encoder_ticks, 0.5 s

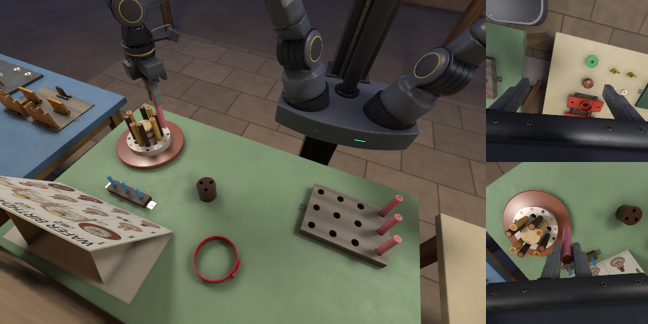R joints 24 16 -22 85 -9 67 -12, 358 -540 255, 0 1 -100, 50 86 1, 17. L joints 17 3 -15 104 -18 64 -25, 330 438 265, 0 0 -100, 0 100 0, 110. Torso joints 579. Base. Camera 813 -169 659, -61 -16 -78, -28 96 3
2325,2228,1798,3010,1951,2807,1908,17,2240,2078,1881,3231,1841,2776,1767,110,579,0,0,2048

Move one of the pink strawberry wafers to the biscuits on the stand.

2444,2351,1791,2931,2030,2741,1812,14,2239,2078,1882,3231,1840,2776,1767,110,579,0,0,2048
